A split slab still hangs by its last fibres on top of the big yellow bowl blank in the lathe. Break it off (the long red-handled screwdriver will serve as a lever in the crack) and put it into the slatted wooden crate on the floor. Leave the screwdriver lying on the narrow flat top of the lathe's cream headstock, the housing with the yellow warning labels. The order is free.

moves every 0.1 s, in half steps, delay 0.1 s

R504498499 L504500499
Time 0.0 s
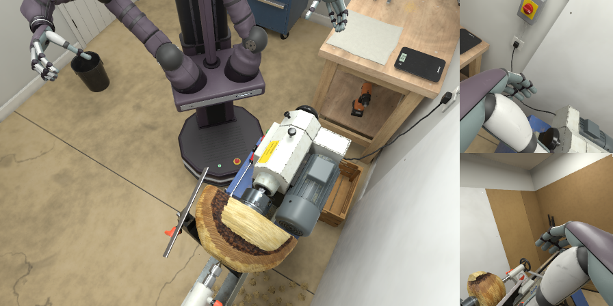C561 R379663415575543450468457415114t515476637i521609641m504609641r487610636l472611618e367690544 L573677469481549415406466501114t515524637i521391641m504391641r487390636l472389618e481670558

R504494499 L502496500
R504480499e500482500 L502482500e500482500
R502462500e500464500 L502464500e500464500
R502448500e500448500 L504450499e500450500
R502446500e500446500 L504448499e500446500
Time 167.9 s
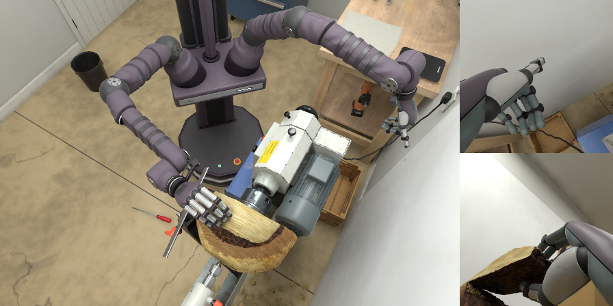C561 R489697310577522440513403480023t517520640i522561641m505556640r488554636l472556621e392706425 L630733397467594500415471545000t571391589i519468623m505466624r490467619l473458614e555677465

L557540530500476510500
L532522520
L514510511500494502500
Rt503538487m500491496 L503502506500498500500
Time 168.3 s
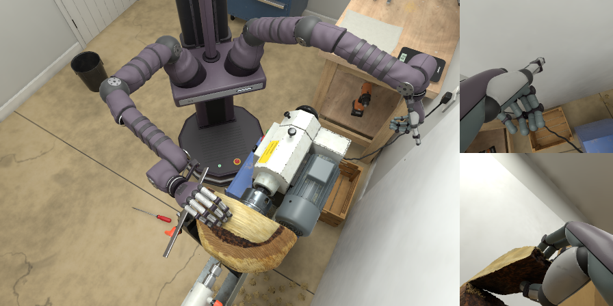C561 R489697310577522440513403480023t517520640i522561641m505556640r488554636l472556621e392706425 L639740401462592495412465533000t571391589i519468623m505466624r490467619l473458614e561682465

hold
hold
L498498502
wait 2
L496496501
hold
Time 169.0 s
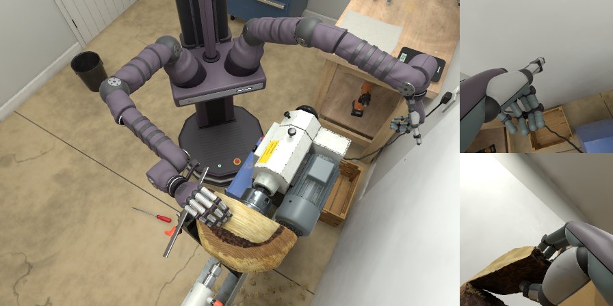C561 R489697310577522440513403480023t517520640i522561641m504556640r488554636l472556621e392706425 L639740401462592495412465532000t571391589i519468623m505466624r490467619l473458614e561682465

hold
hold
L491500494493500505500
L482502481484500513500
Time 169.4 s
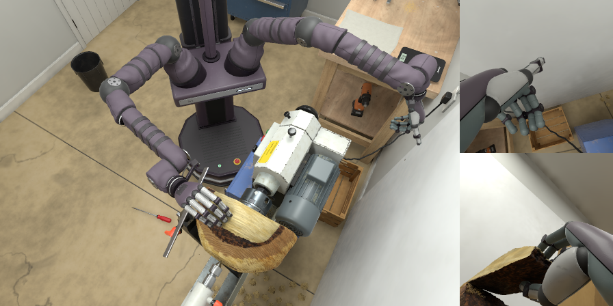C561 R489697310577522440513403480023t517520640i522561641m504556640r488554636l472556621e392706425 L638740400461592494412465533000t571391589i519468623m505466624r490467619l473458614e561682465

L472504469476500521500
L467506464470500524500
L464506460468500524500
L467506464470500524500
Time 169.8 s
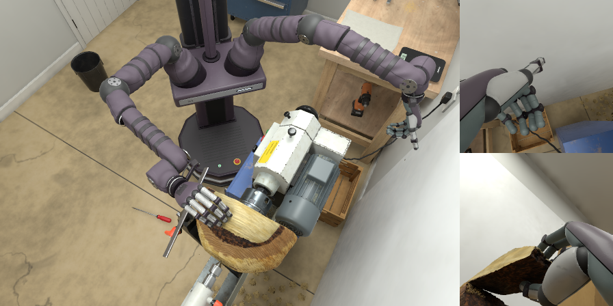C561 R489697310577522440513403480023t517520640i522561641m504556640r488554636l472556621e392706425 L633741393449584481417459539000t571391589i519468623m505466624r490467619l473458614e564681467

L474502468475502519500
L479502477481502516500
L485502487
hold
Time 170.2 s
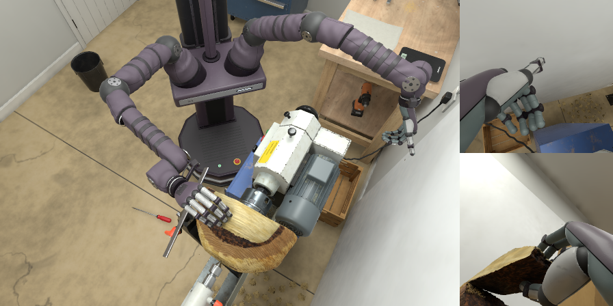C561 R489697310577522440513403480023t517520640i522561641m504556640r488554636l472556621e392706425 L628742388441576471422456545000t571391589i519468623m505466624r490467619l473458614e566681469

hold
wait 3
L501498504
hold
L501498504
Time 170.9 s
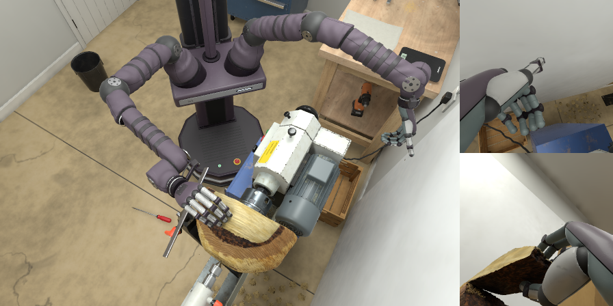C561 R489697310577522440513403480023t517520640i522561641m504556640r488554636l472556621e392706425 L628742388441575471422456545000t571391589i519468623m505466624r490467619l473458614e566681469

hold
hold
Rt501520495i498486495m500495498 L503494526503506493500
Rt499500500i500499500m500499500 L508492551508514486500
Rt500498500i500502500m500502500r500502500l500502500 L514488581512524477500
